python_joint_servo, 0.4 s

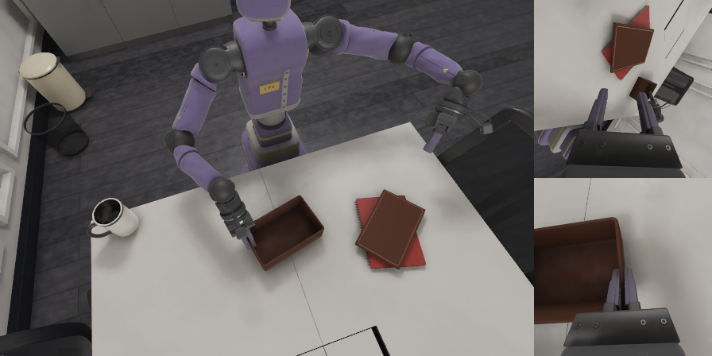R joints 47 47 -39 92 -133 59 17, 505 -220 52, 64 14 -76, 22 -97 1, 5. L joints 54 70 -31 75 -69 74 33, 441 326 158, 46 -57 -68, 43 -53 73, 42. Torso joints 264. Camera 744 -194 826, -48 9 -87, 31 95 -7
right.servo_j([0.824, 0.828, -0.688, 1.608, -2.328, 1.023, 0.294])
right.gripper.move(0.005)
left.servo_j([0.943, 1.222, -0.537, 1.300, -1.211, 1.300, 0.580])
left.gripper.move(0.042)
torso.move(0.264)

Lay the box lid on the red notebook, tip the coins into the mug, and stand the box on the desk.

right.servo_j([0.822, 0.825, -0.689, 1.604, -2.329, 1.021, 0.294])
right.gripper.move(0.036)
left.servo_j([0.944, 1.221, -0.537, 1.299, -1.212, 1.300, 0.580])
